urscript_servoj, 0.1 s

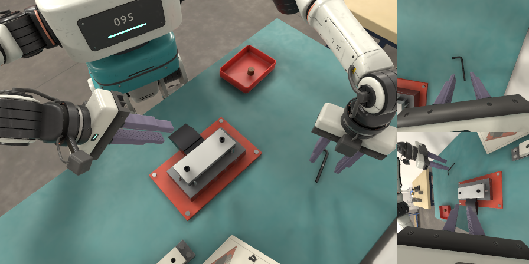R joints 117 45 -99 100 -42 60 49, 448 -32 165, 0 70 -71, 0 -71 -70, 26. L joints 110 19 -122 36 -59 91 -43, 629 281 54, -1 0 -100, 82 57 -1, 46. Torso joints 262. Base. Camera 750 -60 655, -47 17 -87, 43 90 -6
servoj([2.0389, 0.7837, -1.7352, 1.7460, -0.7319, 1.0526, 0.8491]) # right
rq_move(204) # right
servoj([1.9179, 0.3358, -2.1331, 0.6349, -1.0211, 1.5951, -0.7523]) # left
rq_move(164) # left
set_torso([0.262])
set_base([0.000, 0.000, 0.0000])

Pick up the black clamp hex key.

servoj([2.0387, 0.7828, -1.7359, 1.7450, -0.7315, 1.0530, 0.8500]) # right
servoj([1.9204, 0.3379, -2.1342, 0.6439, -1.0249, 1.5816, -0.7366]) # left
set_base([0.000, 0.000, -0.0002])
